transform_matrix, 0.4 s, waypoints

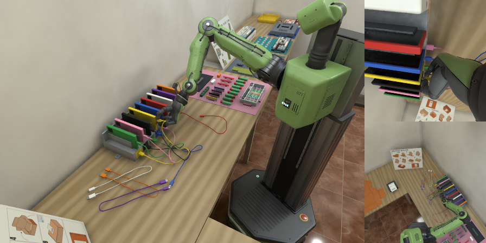R 557 -363 111, 100 0 -6, -6 15 -99, 1, tips 17 35 107, 19 57 108, 7 45 63, -10 43 55. Base. Camera 895 421 789, -40 -66 -63, -84 54 -2
matrix: -0.005 -0.057 0.998 0.557 -0.989 0.145 0.003 -0.363 -0.145 -0.988 -0.057 0.111; gripper: 0.001; thumb: 0.017 0.035 0.107; index: 0.019 0.057 0.108; middle: 0.007 0.045 0.063; ring: -0.010 0.043 0.055
base: 0.000 0.000 0.000

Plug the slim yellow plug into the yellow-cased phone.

matrix: -0.006 -0.063 0.998 0.557 -0.991 0.136 0.002 -0.362 -0.136 -0.989 -0.064 0.107; gripper: 0.000; thumb: 0.019 0.048 0.099; index: 0.021 0.047 0.101; middle: 0.007 0.044 0.063; ring: -0.010 0.042 0.056
